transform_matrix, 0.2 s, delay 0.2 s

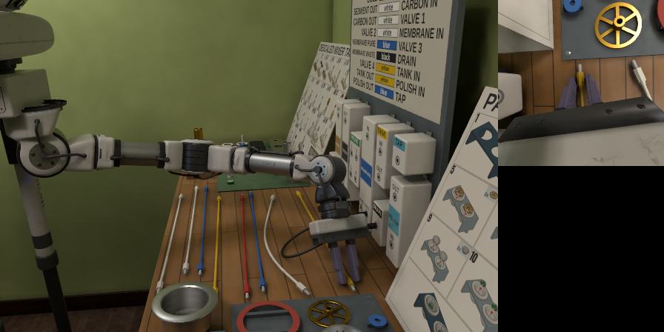R 888 -221 15, 9 -50 -86, -98 -18 0, 19. Base. Camera 659 -950 505, 5 95 -31, 100 -6 -4
matrix: 0.152 -0.984 0.089 0.888 -0.850 -0.176 -0.497 -0.221 0.505 0.000 -0.863 0.015; gripper: 0.019
base: 0.000 0.000 0.000

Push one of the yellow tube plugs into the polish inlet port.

matrix: 0.154 -0.984 0.086 0.889 -0.851 -0.176 -0.495 -0.221 0.502 0.003 -0.865 0.020; gripper: 0.000
